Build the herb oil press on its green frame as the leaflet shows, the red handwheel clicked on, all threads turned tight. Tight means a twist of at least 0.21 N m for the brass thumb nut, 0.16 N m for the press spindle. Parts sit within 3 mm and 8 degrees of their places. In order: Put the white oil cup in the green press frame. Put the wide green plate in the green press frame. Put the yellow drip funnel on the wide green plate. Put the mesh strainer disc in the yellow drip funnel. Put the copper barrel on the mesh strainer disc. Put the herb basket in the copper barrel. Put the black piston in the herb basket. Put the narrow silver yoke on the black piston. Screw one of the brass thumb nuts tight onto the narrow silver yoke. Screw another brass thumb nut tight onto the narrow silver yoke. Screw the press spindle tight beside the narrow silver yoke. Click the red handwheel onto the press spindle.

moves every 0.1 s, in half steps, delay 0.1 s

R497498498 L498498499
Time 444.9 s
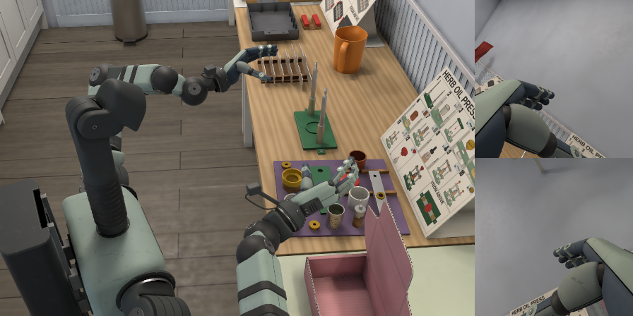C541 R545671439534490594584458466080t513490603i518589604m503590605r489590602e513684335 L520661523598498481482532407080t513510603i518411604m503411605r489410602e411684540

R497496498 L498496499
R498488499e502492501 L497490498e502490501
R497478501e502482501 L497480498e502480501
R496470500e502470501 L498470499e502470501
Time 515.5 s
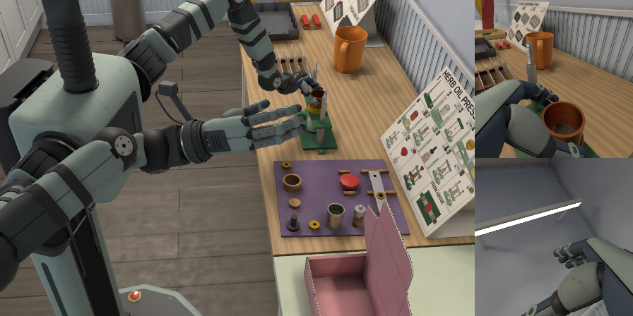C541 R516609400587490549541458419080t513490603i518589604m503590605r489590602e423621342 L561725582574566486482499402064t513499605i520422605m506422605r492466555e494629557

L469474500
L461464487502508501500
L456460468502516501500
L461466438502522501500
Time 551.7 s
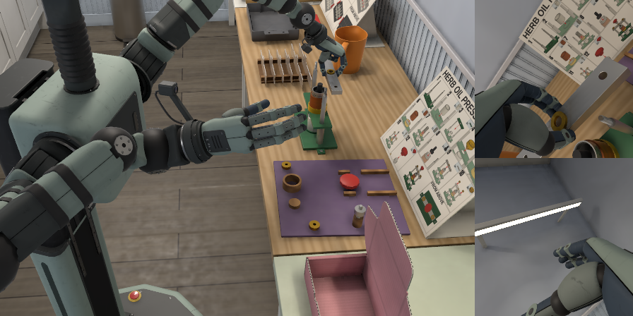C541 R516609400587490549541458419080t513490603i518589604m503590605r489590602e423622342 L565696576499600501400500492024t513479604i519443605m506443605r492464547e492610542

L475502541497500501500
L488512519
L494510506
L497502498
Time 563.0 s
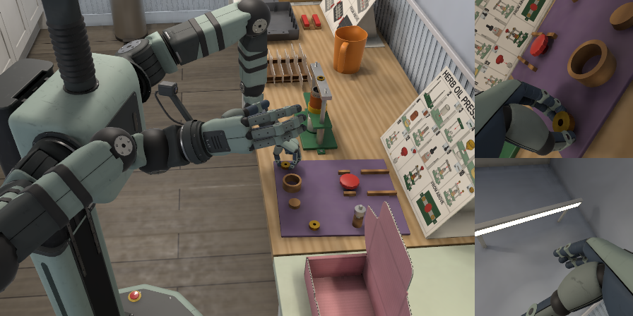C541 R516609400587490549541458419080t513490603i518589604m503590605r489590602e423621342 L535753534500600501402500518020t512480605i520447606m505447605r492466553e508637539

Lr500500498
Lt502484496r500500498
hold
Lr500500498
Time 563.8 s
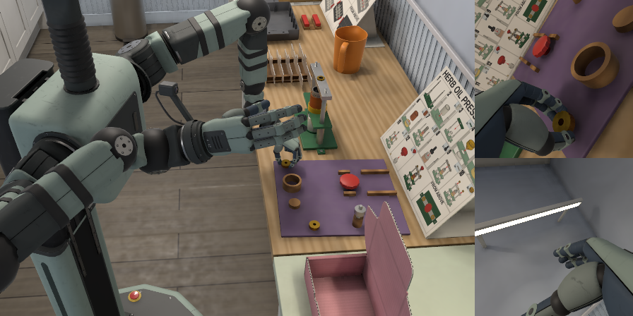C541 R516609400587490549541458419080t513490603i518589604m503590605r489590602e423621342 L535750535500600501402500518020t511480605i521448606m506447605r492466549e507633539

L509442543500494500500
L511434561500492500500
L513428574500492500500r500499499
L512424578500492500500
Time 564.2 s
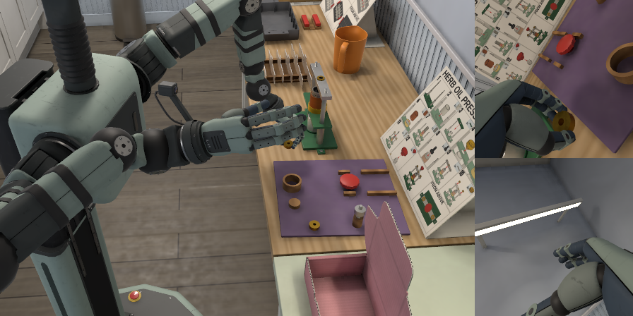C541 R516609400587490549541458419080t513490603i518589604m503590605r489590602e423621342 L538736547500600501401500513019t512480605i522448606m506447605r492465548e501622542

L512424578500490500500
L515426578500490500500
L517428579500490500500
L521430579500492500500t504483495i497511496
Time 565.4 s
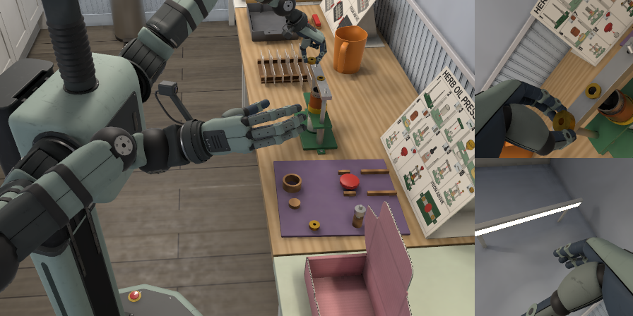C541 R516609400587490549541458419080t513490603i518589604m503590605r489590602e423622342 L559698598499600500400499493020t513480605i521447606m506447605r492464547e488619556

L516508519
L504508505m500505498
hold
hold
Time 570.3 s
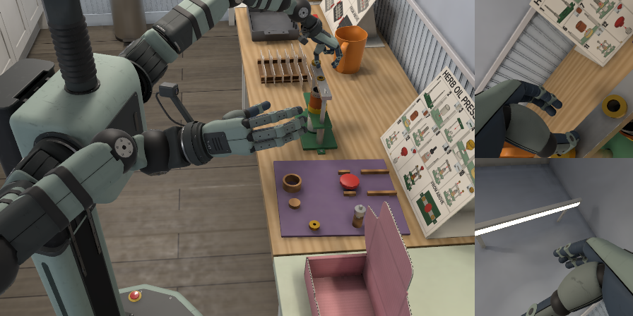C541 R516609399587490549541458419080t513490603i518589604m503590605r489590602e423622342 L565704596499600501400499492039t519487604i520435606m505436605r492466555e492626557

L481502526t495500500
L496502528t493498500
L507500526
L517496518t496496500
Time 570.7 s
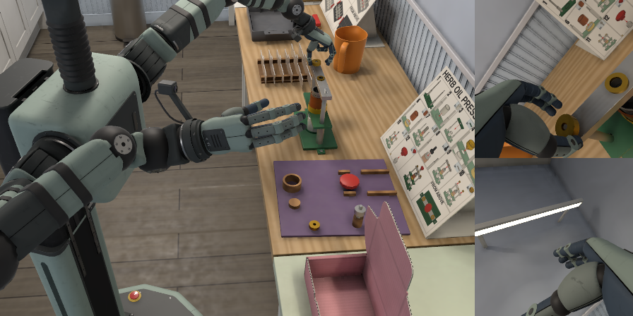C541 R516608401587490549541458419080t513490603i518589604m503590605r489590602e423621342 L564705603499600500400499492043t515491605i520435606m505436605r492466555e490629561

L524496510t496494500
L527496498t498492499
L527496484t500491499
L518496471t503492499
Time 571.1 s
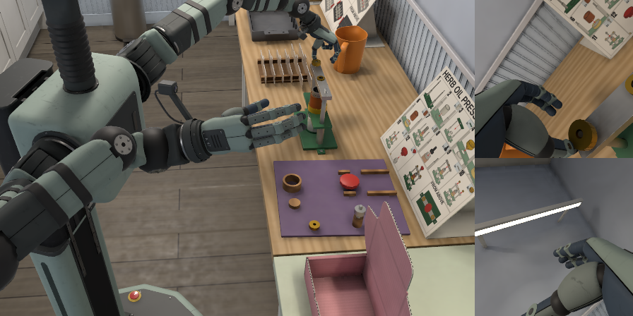C541 R516608401587490549541458419080t513490603i518589604m503590605r489590602e423622342 L569705604499600500400499492038t508486604i520435606m505436605r492466555e492635561

L506494464t505495500
L490496463t508498501
L477496469t508503501
L466498486t507506502
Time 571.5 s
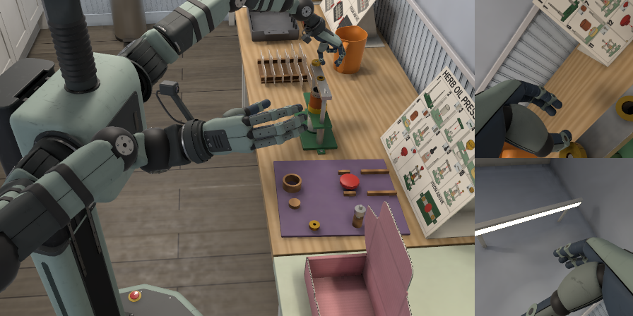C541 R516609400587490549541458419080t513490603i518589604m503590605r489590602e423622342 L569704597499600500400499492029t512477603i520435606m505436605r492466555e493629557

L464500501t504508501
L472500515t501507501
L481500523t498507501
L495500527t497505500
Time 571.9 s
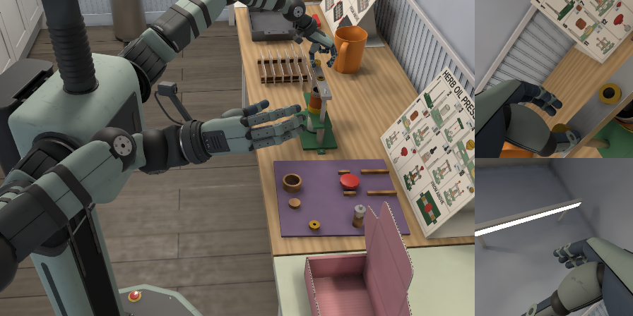C541 R516608400587490549541458419080t513490603i518589604m503590605r489590602e423621342 L563705599499600500400499492039t519487605i520435606m505436605r492466555e491626559

L506498528t494502500
L518498521t495499500
L526498511t495496500
L526498495t498494500
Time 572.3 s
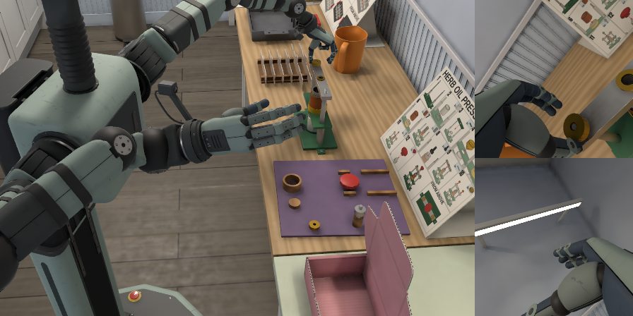C541 R516608401587490549541458419080t513490603i518589604m503590605r489590602e423622342 L566705604499600500400499491045t511493605i520435606m505436605r492466555e491634562

L525496483t500492499
L515496472t503493499
L506494464t506494500
L491494461t509496501
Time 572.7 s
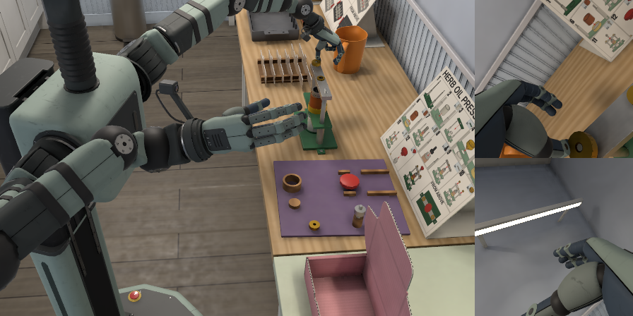C541 R516608401587490549541458419080t513490603i518589604m503590605r489590602e423622342 L570705601499600500400499492033t504481603i520435606m505436605r492466555e493633560

L476496466t511502501
L466500483t510506501
L461502502t506508501
L472500515t500505501
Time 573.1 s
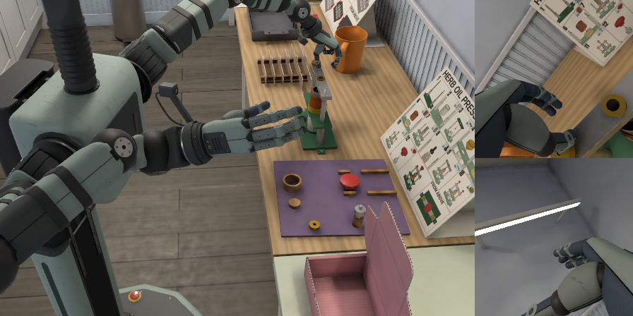C541 R516609400587490549541458419080t513490603i518589604m503590605r489590602e423622342 L565705597499600500400499492035t517483604i520435606m505436605r492466555e492626557

L481500523t497504501
L495498527t495503500
L505498529t493501500
L517498522
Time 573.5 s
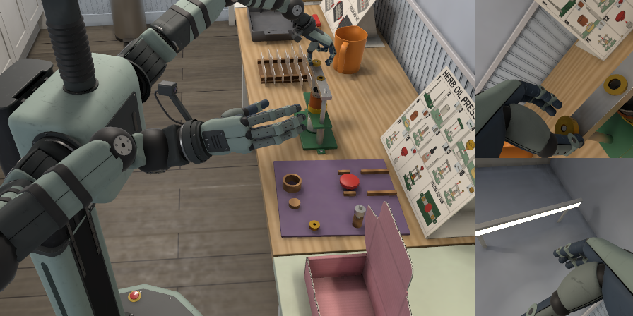C541 R516609400587490549541458419080t513490603i518589604m503590605r489590602e423621342 L564705602499600500400499492044t516492605i520435606m505436605r492466555e490629561

L525498513t494495499
L528498496t497493499
L525498483t500493499
L516494470
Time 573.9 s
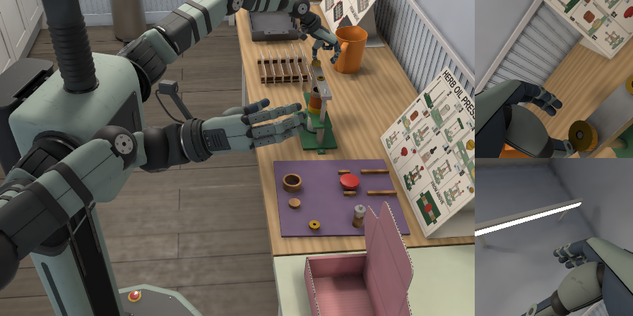C541 R516608401587490549541458419080t513490603i518589604m503590605r489590602e423622342 L569705603499600500400499492039t507487604i520435606m505436605r492466555e492635561

L504494467t504496500
L489496465t508498501
L476496471t509502502
L467498484t508506502
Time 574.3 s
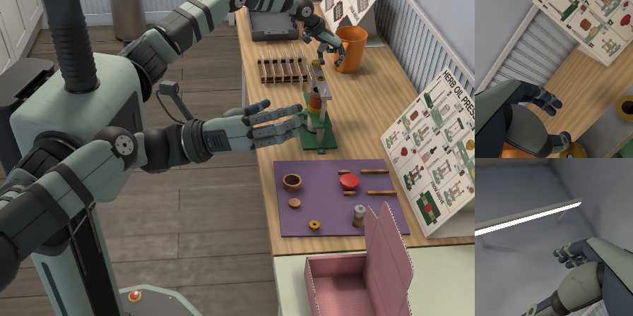C541 R516609400587490549541458419080t513490603i518589604m503590605r489590602e423622342 L569705597499600500400499492029t511477603i520435606m505436605r492466555e493629558

L462500500t505509502
L469502516t502509501
L478500524t499507501
L492500528t497505500
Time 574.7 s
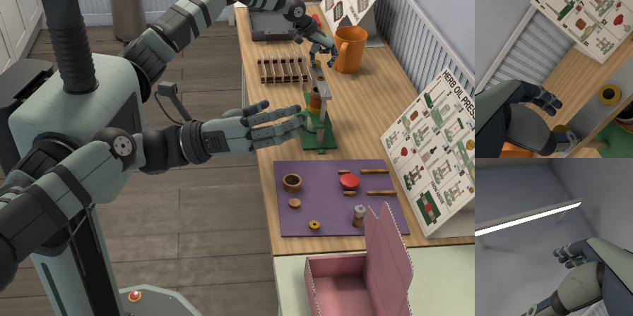C541 R516608400587490549541458419080t513490603i518589604m503590605r489590602e423621342 L563705599499600500400499492040t518488605i520435606m505436605r492466555e491626559

L506498528t496502500
L518498521t496499499
L524496510
L526498495t498494499
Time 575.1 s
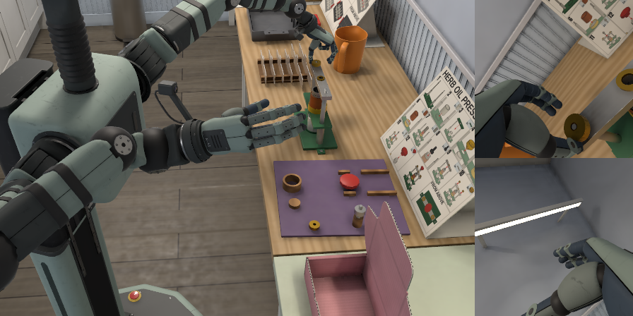C541 R516608401587490549541458419080t513490603i518589604m503590605r489590602e423621342 L566705604499600500400499492045t512493605i520435606m505436605r492466555e491633562

L525496483t500492500
L516496470t503491500
L506494464t506491500
L493496462t510493500
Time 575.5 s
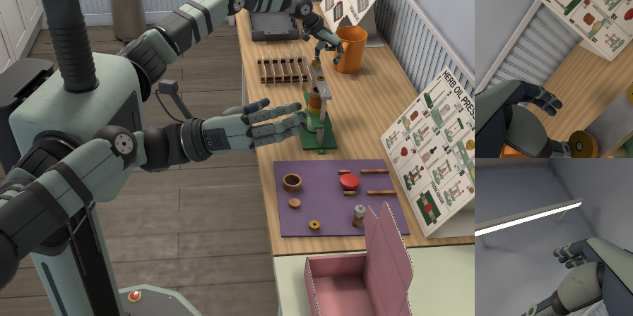C541 R516608401587490549541458419080t513490603i518589604m503590605r489590602e423622342 L570705601499600500400499492035t503483603i520435606m505436605r492466555e493633560

L479498466t513499501
L465500481t512504502
L461500499t507507502
L461498513t500505501
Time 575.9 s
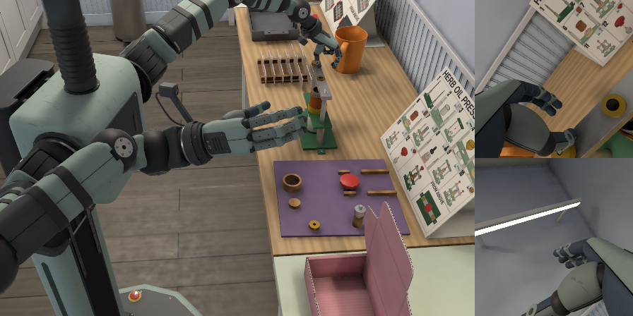C541 R516609400587490549541458419080t513490603i518589604m503590605r489590602e423622342 L565705597499600500400499492034t517482604i520435606m505436605r492466555e492626557

L464500520t496504500
L477500514t495503500
hold
hold
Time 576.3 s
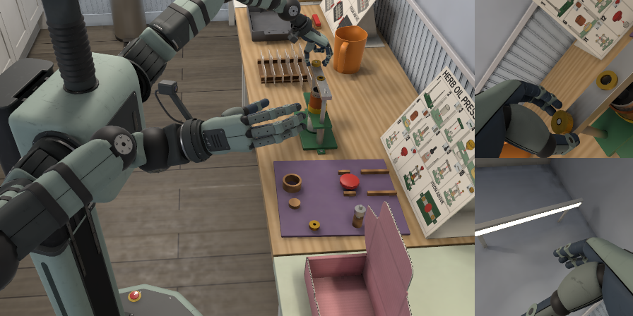C541 R516608401587490549541458419080t513490603i518589604m503590605r489590602e423621342 L560705600499600500400499492038t513486605i520435606m505436605r492466555e490625559

hold
hold
hold
hold
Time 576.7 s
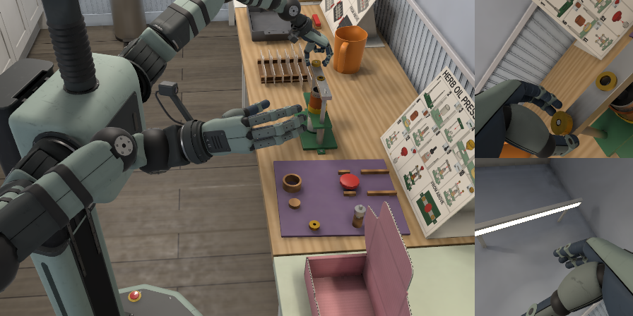C541 R516609400587490549541458419080t513490603i518589604m503590605r489590602e423622342 L561705600499600500400499492038t513486605i520435606m505436605r492466555e490625559

L496496500
hold
hold
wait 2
L507498500
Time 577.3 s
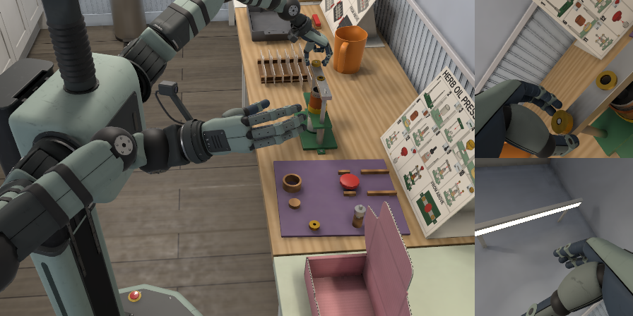C541 R516609400587490549541458419080t513490603i518589604m503590605r489590602e423622342 L560705600499600500400499492038t513486605i520435606m505436605r492466555e490625559

L515498502
L515498514
L512498522
L519498519t500497500
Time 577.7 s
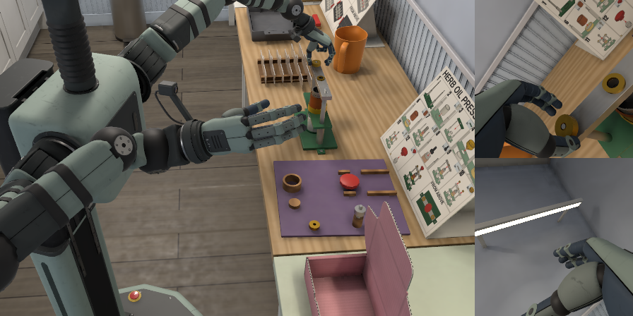C541 R516609400587490549541458419080t513490603i518589604m503590605r489590602e423621342 L563705602499600500400499492041t513489605i520435606m505436605r492466555e490630561

L524498510
L526496495501500498500t501494499
L525496483
L516496470t503494499
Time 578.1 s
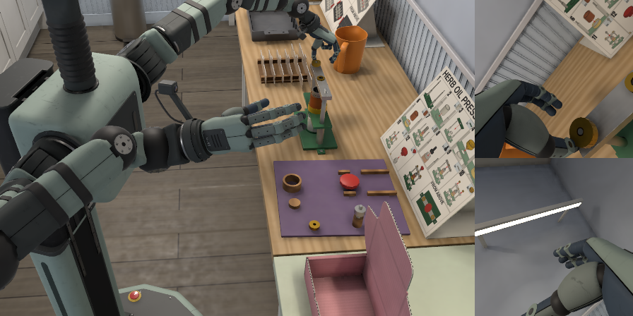C541 R516608401587490549541458419080t513490603i518589604m503590605r489590602e423622342 L568705604499600500400499492040t509488604i520435606m505436605r492466555e492635562

L503496464t505495500
L489496465t508498501
L476498471t508503501
L465500485t507507501
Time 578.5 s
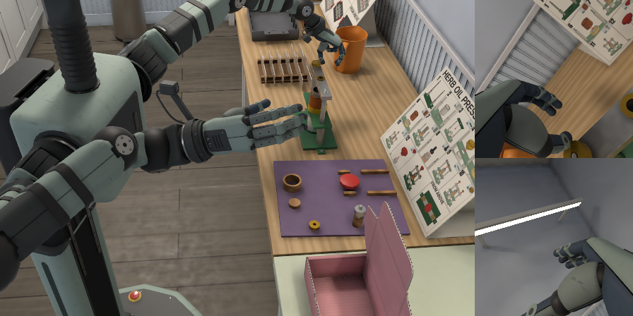C541 R516609400587490549541458419080t513490603i518589604m503590605r489590602e423622342 L570705598500600501400500492030t512478603i520435606m505436605r492466555e493629558

L462500500t504508501
L470498514t501507501
L481500523t498506501
L494500529t497504501
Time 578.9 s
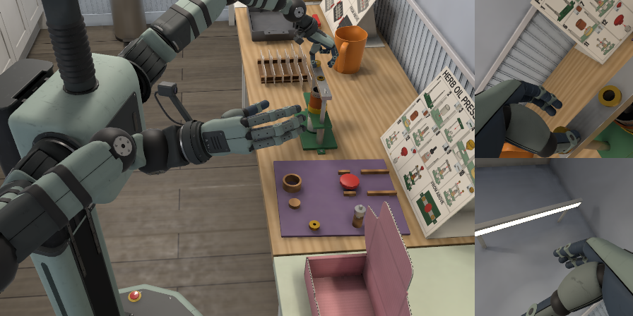C541 R516608400587490549541458419080t513490603i518589604m503590605r489590602e423621342 L563705599500600500400500492038t519486604i520435606m505436605r492466555e491626559

L506498528t495501500
L516498519t495499500
L525498509t496497499
L526496495t498495499
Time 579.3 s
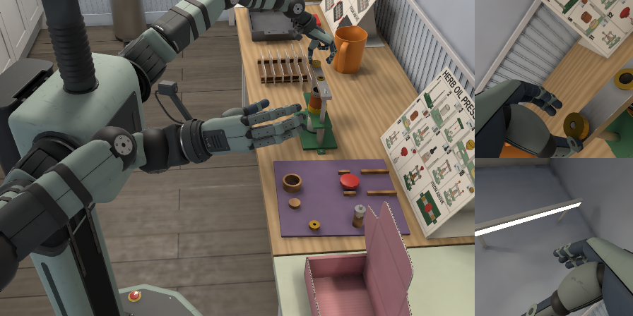C541 R516608401587490549541458419080t513490603i518589604m503590605r489590602e423621342 L565705604499600501400499492044t512492605i520435606m505436605r492466555e491633562

L524496484t500494500
L515496472t502493500
L506494464t505493500
L490496463t509495500
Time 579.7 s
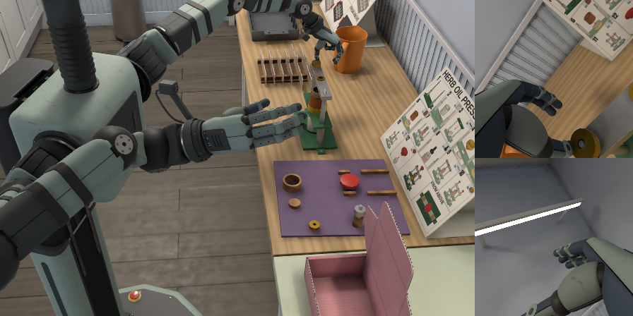C541 R516608401587490549541458419080t513490603i518589604m503590605r489590602e423622342 L570705602499600501400499492037t504485604i520435606m505436605r492466555e493633560

L477498469t511501501
L466498483t510505502
L461500499t506508502
L467500515t502508501
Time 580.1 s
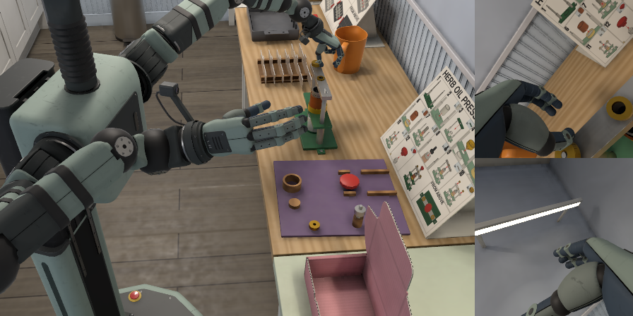C541 R516609400587490549541458419080t513490603i518589604m503590605r489590602e423622342 L567705597500600501400500492033t517481604i520435606m505436605r492466555e492626557

L480500525t499507500
L494500529t498505500
L506500528t495502500
L517498518t495499500
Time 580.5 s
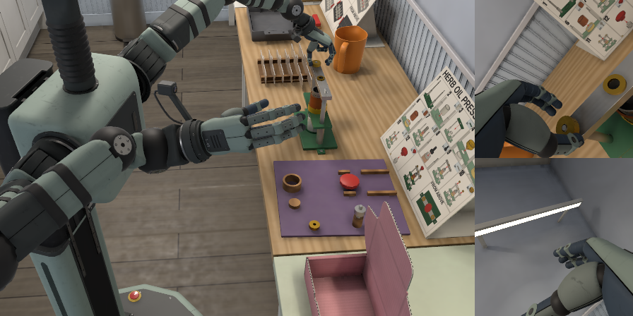C541 R516608401587490549541458419080t513490603i518589604m503590605r489590602e423621342 L563705602499600500400499492043t518491605i520435606m505436605r492466555e490629561

L525496509t496496500
L526496495t497494500
L525496483t499492500
L518496471t502491500
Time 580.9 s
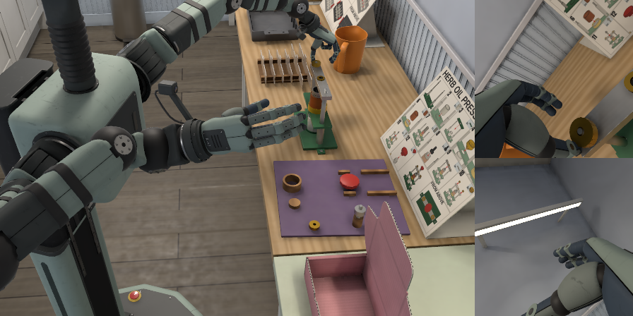C541 R516608401587490549541458419080t513490603i518589604m503590605r489590602e423622342 L568705604499600501400499491044t509492605i520435606m505436605r492466555e492635562

L506496464t506491500
L492496464t509494500
L478496467t512499500
L467498482t510505501
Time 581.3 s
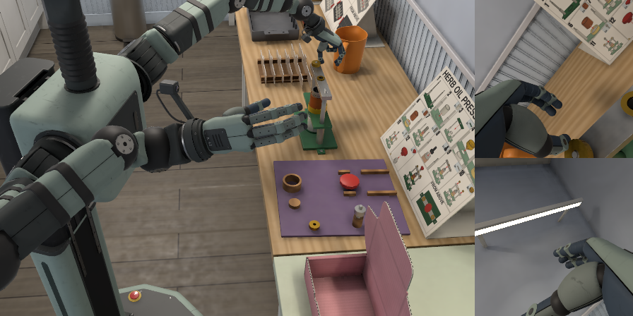C541 R517609401587490549541458419080t513490603i518589604m503590605r489590602e423622342 L570705599500600501400500492029t509477603i520435606m505436605r492466555e493629558

L462500497t506508501
L470500514t501507501
L480500525t498506501
L494500529t496504500
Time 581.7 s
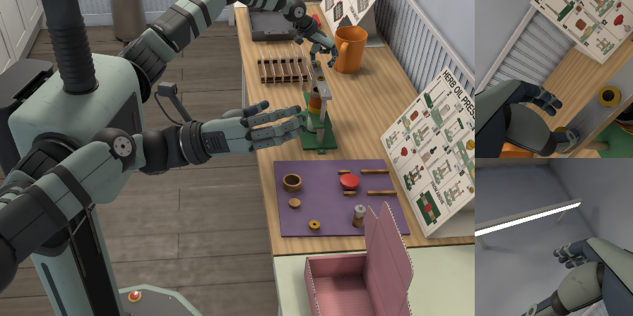C541 R516608400587490549541458419080t513490603i518589604m503590605r489590602e423621342 L564705599500600500400500492036t519484604i520435606m505436605r492466555e491626559

L505498529t493503500
L517498522t492499500
L526498511t493496500
L530498497t496493500
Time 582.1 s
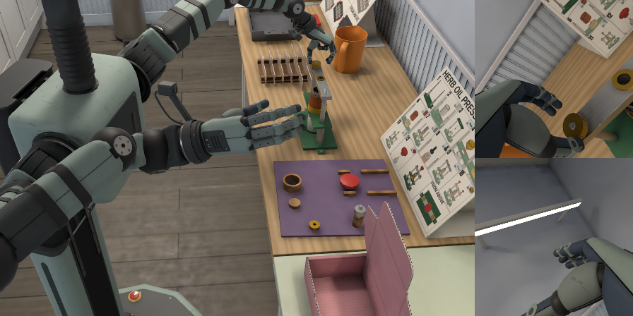C541 R516608400587490549541458419080t513490603i518589604m503590605r489590602e423621342 L565705604499600501400499492044t512492605i520435606m505436605r492466555e491633562

L524496484t499494500
L515494472t502494500
L503494464t504496500
L489496465t508497500
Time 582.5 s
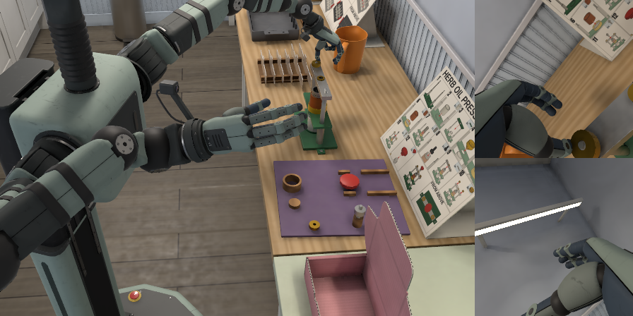C541 R516609401587490549541458419080t513490603i518589604m503590605r489590602e423622342 L570705602499600501400499492036t504484604i520435606m505436605r492466555e493633560

L477496469t510502501
L466498483t510506501
L461500499t507510502
L458500514t503511501
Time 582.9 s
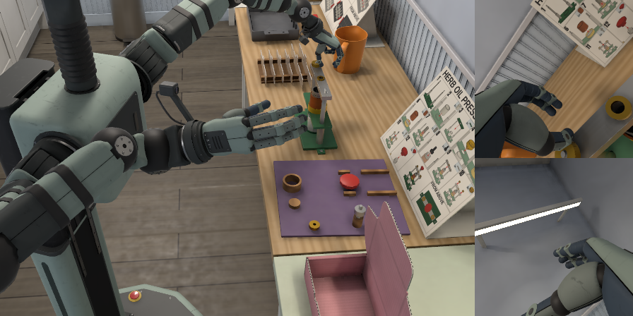C541 R516609400587490549541458419080t513490603i518589604m503590605r489590602e423622342 L567705597500600501400500492031t516479604i520435606m505436605r492466555e492626558

L461500521t500506501i500502500m500501500
L476500516500496500500t497502500
L491500504500486500500t496498500
L500498496500452500500
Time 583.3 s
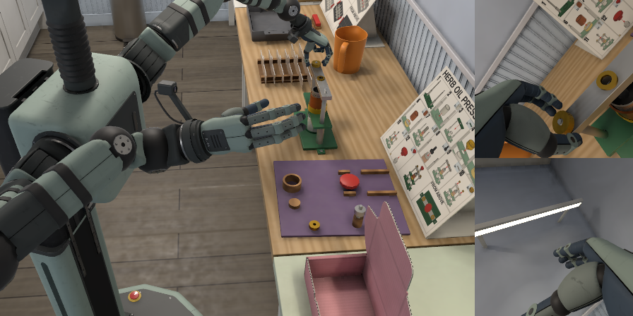C541 R516608401587490549541458419080t513490603i518589604m503590605r489590602e423621342 L560705601500600501401500489038t516487605i520436606m505436605r492466555e490623558

L500496496500416500500t498498500
L496496495500398500500t499499500
L495498497500394500500
L497498501502392501500
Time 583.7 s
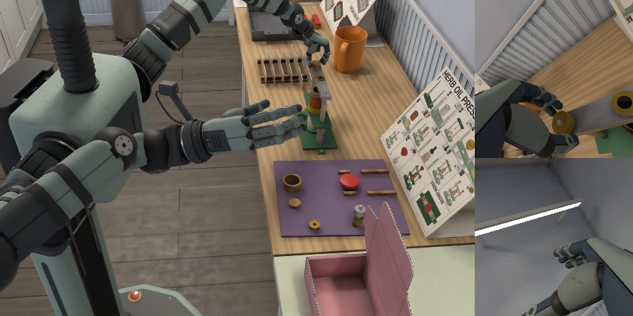C541 R516609400587490549541458419080t513490603i518589604m503590605r489590602e423622342 L560705600500600500425500434036t513485605i520437606m505436605r492466555e496617545

L499498502502394501500
L497500501500394500500
L497500501500396500500
L497500498500406500500
